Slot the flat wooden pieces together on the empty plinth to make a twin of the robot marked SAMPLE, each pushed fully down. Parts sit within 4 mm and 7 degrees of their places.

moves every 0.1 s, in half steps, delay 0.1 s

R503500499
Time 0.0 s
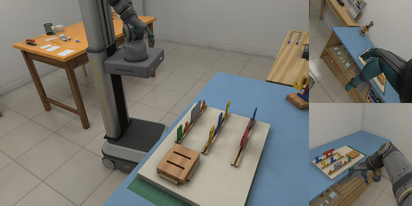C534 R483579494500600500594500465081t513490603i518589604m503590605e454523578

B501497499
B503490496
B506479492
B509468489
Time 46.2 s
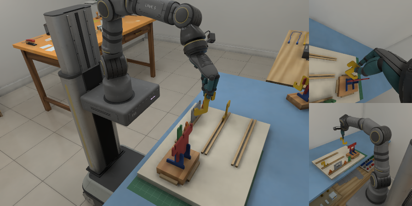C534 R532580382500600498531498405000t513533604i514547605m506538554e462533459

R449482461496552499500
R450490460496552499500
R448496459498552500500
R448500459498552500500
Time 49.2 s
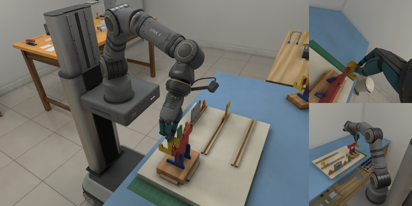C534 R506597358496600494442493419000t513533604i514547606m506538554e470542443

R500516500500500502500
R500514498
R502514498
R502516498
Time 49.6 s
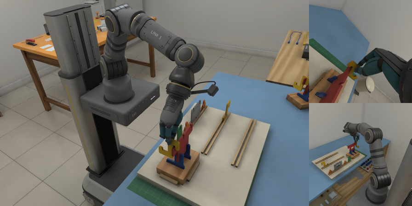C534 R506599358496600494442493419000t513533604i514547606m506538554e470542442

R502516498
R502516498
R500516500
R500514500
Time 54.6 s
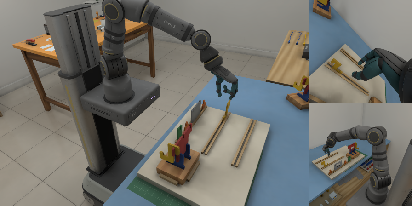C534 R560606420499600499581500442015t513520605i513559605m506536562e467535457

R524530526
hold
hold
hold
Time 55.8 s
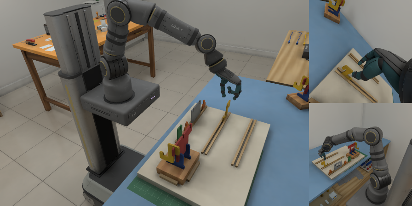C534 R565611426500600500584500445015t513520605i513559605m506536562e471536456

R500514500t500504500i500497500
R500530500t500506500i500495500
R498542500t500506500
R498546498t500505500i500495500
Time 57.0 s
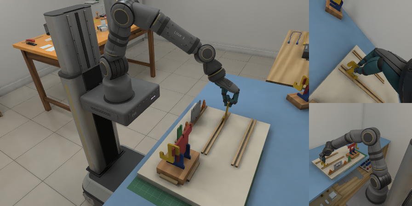C534 R565620426500600500584500445000t513533605i513547606m506536562e474538454

R498498498i501493497m500500497
R498492498t501510497i502492497
R500480498m500500497
R500468500t500509498m500500497
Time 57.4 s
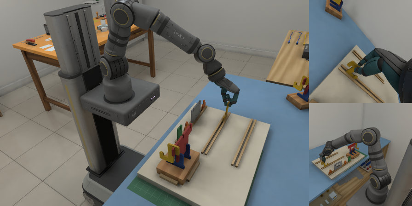C534 R565620425500600500584500445000t513533605i514546606m506536559e474538454

R500456500
R500452500m500500497
R500462498
hold
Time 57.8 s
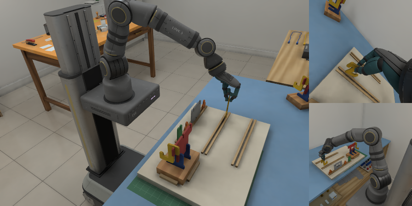C534 R565614425500600500584500445000t512534605i515547606m506536556e472537456

Rt502508497i500491497m500501499
hold
hold
hold
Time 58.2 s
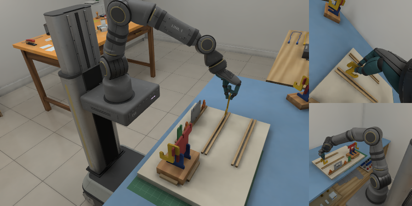C534 R565612426500600500584500445000t512534605i513547606m506537554e471536456

R486490488500502500500
R474480475500508500500
R458472461500522500500
R451470454500534500500
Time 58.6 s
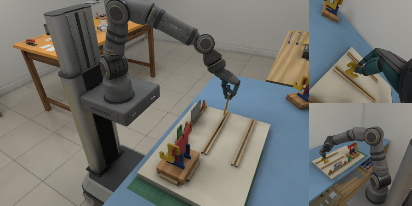C534 R563610423500600500582500443000t512534605i513546606m506537554e470536457

R447472451500544500500
R449474453500548502500
R452476456500550502500
R456478458498550502500
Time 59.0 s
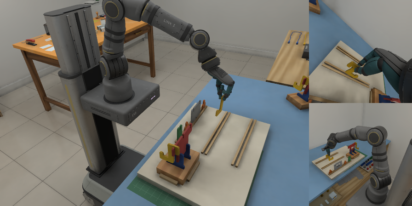C534 R555606416500600500568500426000t512534605i513546606m506537554e466534460

R458478459498550500500
R461480463498550500500
R461482463498550500500
R463482466500550500500
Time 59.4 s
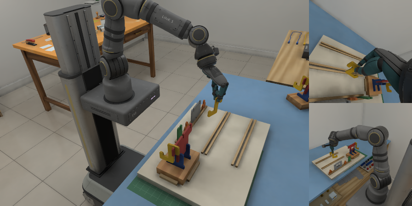C534 R549603410500600499545500411000t512534605i513546606m506537554e465533462

R463482466500550502500
R463482466500550502500
R463484466498550502500
R465484466498550500500
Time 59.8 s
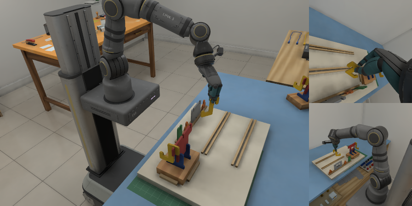C534 R543600405499600499520500402000t512534605i513546606m506537554e466533462

R465484466498550500500
R463482466498550500500
R463482466500550500500
R463482464500550502500
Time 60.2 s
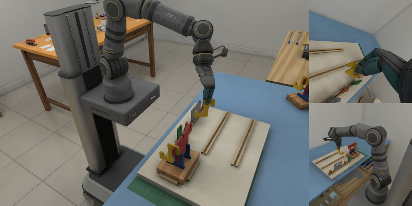C534 R537598400500600499493499400000t512534605i513546606m506537554e468534461

R461482463500550502500
R459482463498550502500
R456482460498550500500
R454482458498550500500t503508497e511512471
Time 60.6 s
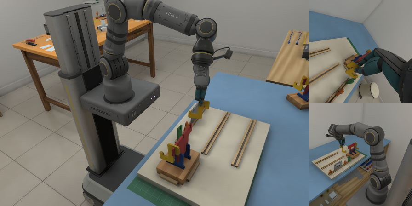C534 R531595394499600499466498406000t512534605i513546606m506537554e470535458

R451482452500550500500
R447484449500546500500
R443492448500538500500
R445500451500528502500
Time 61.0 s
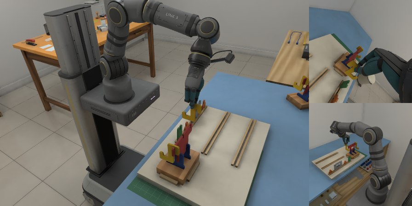C534 R523592387499600499443498418000t514533605i513546606m506537554e471537453

R458510461
R474516474
R486514486
hold
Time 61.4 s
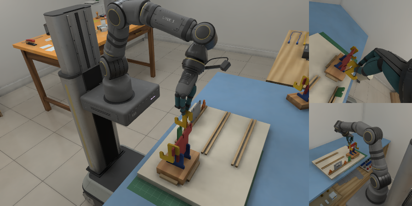C534 R517593381498600499435498424000t514533605i513546606m506537554e471538451

hold
hold
R500500500
Rt500508498
hold
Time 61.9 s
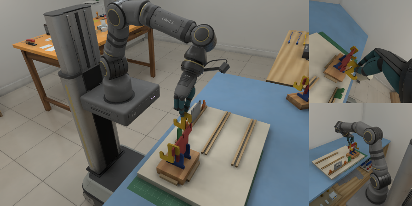C534 R517594380498600499435498424000t514533605i513546606m506537554e471538451

hold
R502502498498496500500
R505504495498488502500
R509506493495480503500
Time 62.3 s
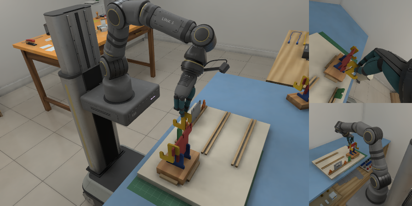C534 R517594380498600498436497423000t513533605i513546606m506537554e471538451

R511506492493476503500
R511506494493476503500
R509508495496482501500
R505512497498490502500
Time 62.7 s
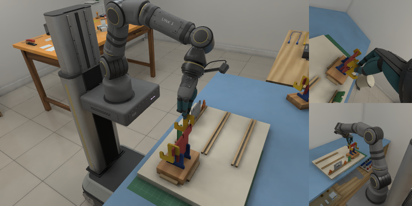C534 R518595379497600495446494416000t513533605i513546606m506537554e470537452

R500514498
R500516498
R500516498
R500516498
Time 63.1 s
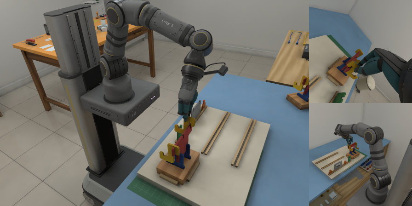C534 R519598379496600494448493415000t513533605i513546606m506537554e470537452

R500516498
R502514498500500502500
R502514498
R502516498502500502500
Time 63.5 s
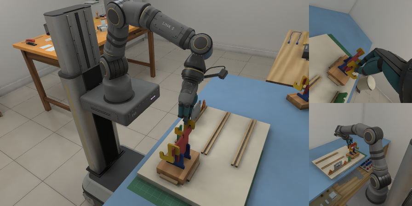C534 R519600379496600494448493415000t513533605i513546606m506537554e471538451

R502516498
R502516498
R502514498
R500512500
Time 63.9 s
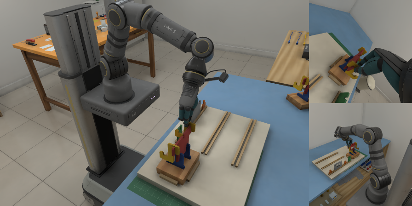C534 R519603379495600495448493415000t513533605i513546606m506537554e472538451

R500510500
hold
hold
hold
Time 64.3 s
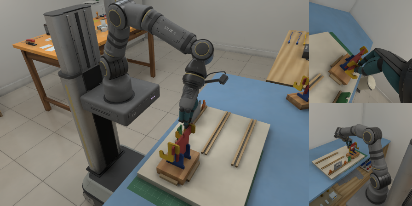C534 R519604379495600495448493415000t513533605i513546606m506537554e472539450

R500500498t501505499i501495499
R500498498t500501500i500499500
R500496498t500499500i500501500
R500494500t500499500i500502500
R500492500t500498499i500502499
R500490500t500497499i499503499
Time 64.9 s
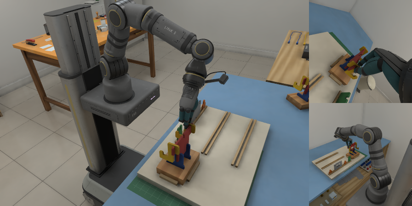C534 R519604379495600495448493415000t513532605i513548606m506537554e472539450

R500480498t500492499i499507499m500500502
R500470500500498502500t500489500i499511500m500501503
R497462504500490502500i499508500m500500504
R496462510500480500500i500504500
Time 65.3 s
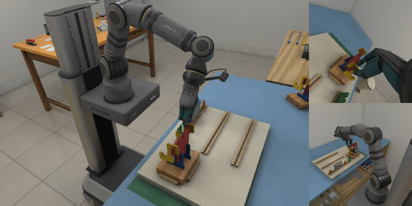C534 R519601379495600495448493415009t512525604i513555605m506537556e472538451

R495470517502466500500
R494480523502456500500m499500502
R494492527504450501500
R494500527504448501500m500500502
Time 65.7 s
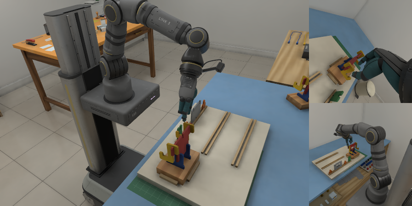C534 R519596381495600495462493408015t512520605i513559605m506537559e467535455

R494506527504448499500m500500502
R496510526504448499500
R496510524502448498500
R495512521502448500500m500500501
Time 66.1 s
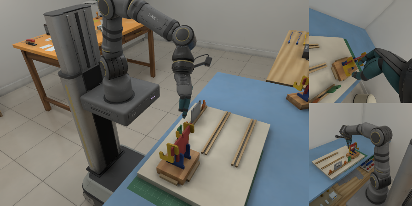C534 R518597385497600496489495401016t512520605i513559605m505537561e461532463

R495512519502446500500
R495512519504446501500
R495514517504446499500
R495514517504448499500
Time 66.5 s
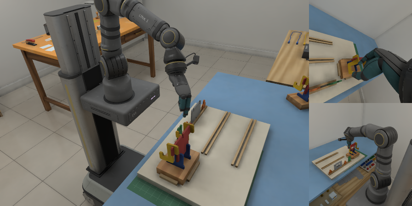C534 R517599389498600496518497402016t512520605i513559605m505537562e457531469

R495516515502448498500
R496518514502448500500
R498520514502446500500
R498522514502446500500
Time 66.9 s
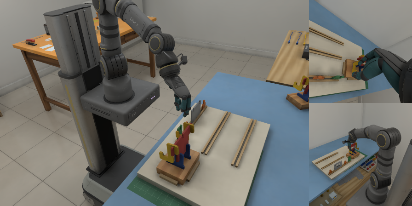C534 R516601392499600497545498411016t512520605i513559605m505537562e455531472

R498524512502446500500
R498526510502446498500
R498528510504450499500
R499530508504454499500
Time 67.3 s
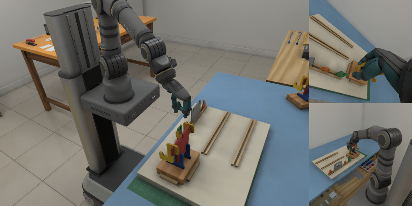C534 R516605394499600499568499427016t512520605i513559605m505537562e454531471

R499534506502464500500
R499536504500476500500
R500528502500486500500
hold
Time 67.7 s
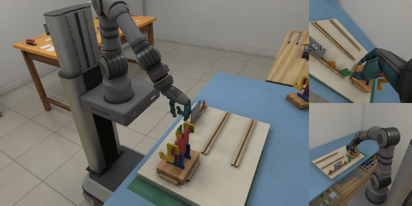C534 R516610395500600500582500443016t512520605i513559605m505537562e455531468

hold
hold
hold
hold
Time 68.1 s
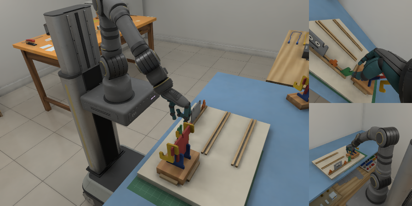C534 R516612396500600500584500446016t512520605i513559605m505537562e456531467

R500514498t500506500i500496500
R500532498
R500552498t500506500i500496500
R500562500t500505500i500495500
R500558500t500505500
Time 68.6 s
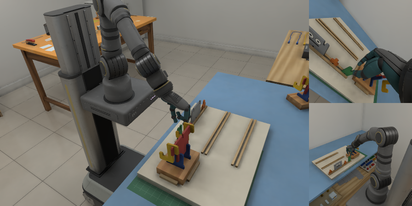C534 R516616395500600500584500446009t513525605i513555605m505537562e457531466

R500546500t500505500i500495500
R500528500t500505500i500495500
Rt500505500i501495500
Rt500506500i501495500
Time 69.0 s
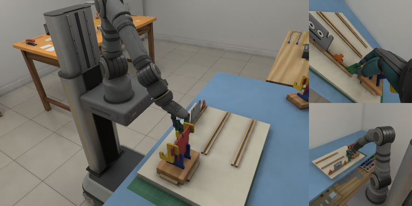C534 R516624395500600500584500446000t513531605i513550605m505537562e459532462

Rt500504500
Rt500504498i500495498
R500500498t501507497i501492497m500500497
R500498498i501493497
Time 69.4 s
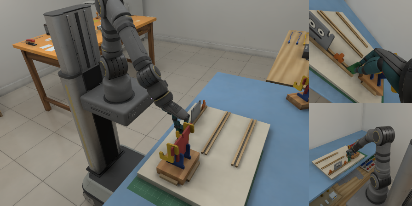C534 R516624396500600500584500446000t513533605i513547606m505537562e459532462

R500492498t501509497i501492498
R500480498m500500497
R500468500
R500456500
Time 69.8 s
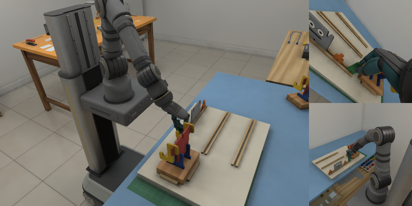C534 R516623395500600500584500446000t513534605i513547606m505537559e459532462

R500452500m500500497
R500462498
hold
hold
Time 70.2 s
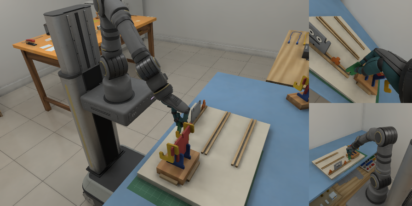C534 R516617396500600500584500446000t512534605i513547606m505537555e457531465

hold
hold
hold
R500482498500504500500
R500466498500512500500
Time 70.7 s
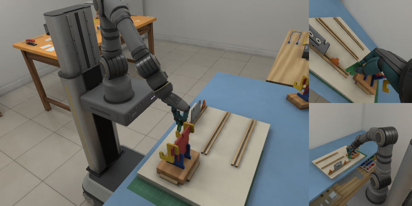C534 R516616396500600500584500446000t512534605i513547606m505537555e457531466

R500448498498524500500
R501440496498536500500
R501440494496544499500
R501442492496548499500
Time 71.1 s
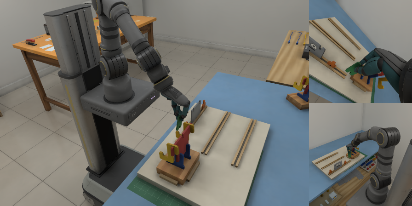C534 R516609395500600500578500437000t512534605i513547606m505537555e454531469

R502446490496550497500
R500450490496552497500
R500454488496552497500
R500456486496552499500
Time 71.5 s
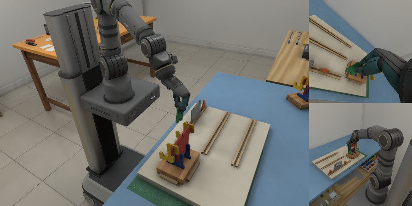C534 R516601394500600498559498419000t512534605i513547606m505537555e453530474

R501458484496552499500
R499460482496552499500
R499462480496552497500
R500462478494552497500
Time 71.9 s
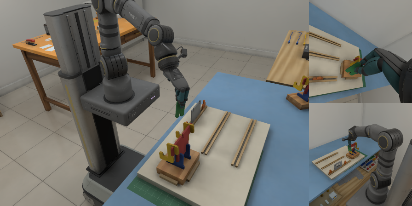C534 R516594392500600496535497406000t512534605i513547606m505537555e453530475

R500464474494552497500
R500466472494552499500
R499472467496552499500
R499474465496552499500
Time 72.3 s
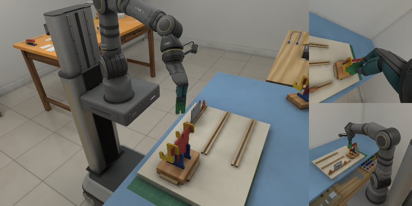C534 R515589389500600494508494400000t512534605i513547606m505537555e456531472

R500480462496552499500
R501484458496552499500
R499488453496550499500
R498492449496550499500e533522432
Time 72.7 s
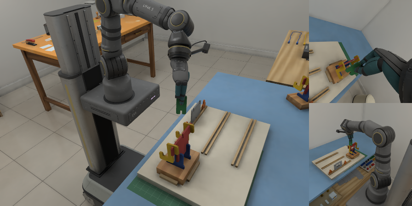C534 R515585383498600493479492402000t512534605i513547606m505537555e460532464

R499496445496550499500t502508498i501491497
R497500441496548499500
R497508441496542499500
R497516445496532499500
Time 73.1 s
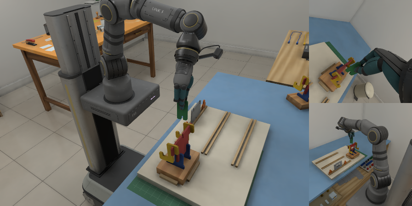C534 R515584375497600492454491412000t513533605i513546606m505537555e466536453

R498524459
R498526473
hold
R499510494
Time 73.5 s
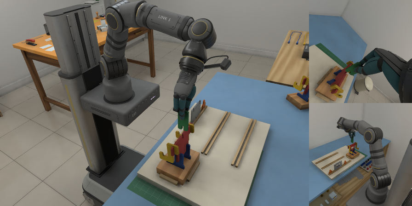C534 R515587368496599491442490419000t513533605i513546606m505537555e471540446

hold
R500502498
hold
hold
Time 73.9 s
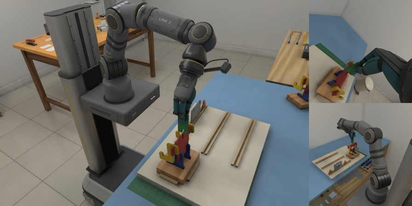C534 R515588367496599490442490419000t513533605i513546606m505537555e471540446

hold
R498504500500498498500
R494508501503498496500
R494510501
R496512499
R500514500
